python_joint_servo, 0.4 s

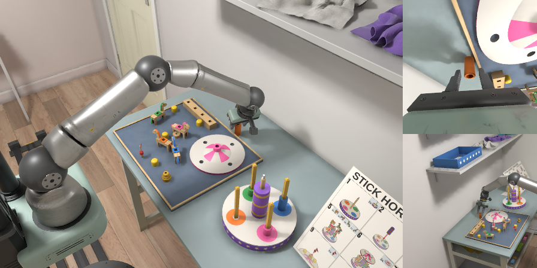R joints -6 63 -22 65 56 62 71, 729 45 829, 12 46 -88, -97 26 0, 42. Torso joints 502. Camera 55 -749 1708, 40 63 -67, 83 -56 -3
arm.servo_j([-0.112, 1.091, -0.382, 1.137, 0.971, 1.080, 1.233])
arm.gripper.move(0.042)
torso.move(0.502)

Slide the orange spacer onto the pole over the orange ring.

arm.servo_j([-0.108, 1.101, -0.378, 1.134, 0.974, 1.072, 1.227])
